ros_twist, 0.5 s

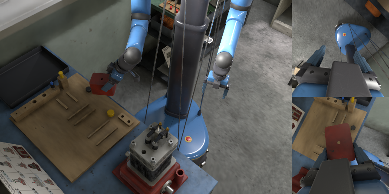R 369 -266 989, 12 -54 -83, -98 -21 0, 78. L 161 217 891, 0 0 -100, 0 -100 0, 94. Base. Camera 1188 216 2040, -59 -21 -78, -35 93 2

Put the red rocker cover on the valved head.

right_twist: {linear: {x: 0.064, y: -0.010, z: 0.011}, angular: {x: 0.00, y: 0.00, z: 0.10}}
right_gripper: {position: 0.068}
left_twist: {linear: {x: 0.000, y: 0.000, z: 0.000}, angular: {x: 0.00, y: 0.00, z: 0.00}}
left_gripper: {position: 0.094}
cmd_vel: {linear: {x: 0.000, y: 0.000}, angular: {z: 0.000}}
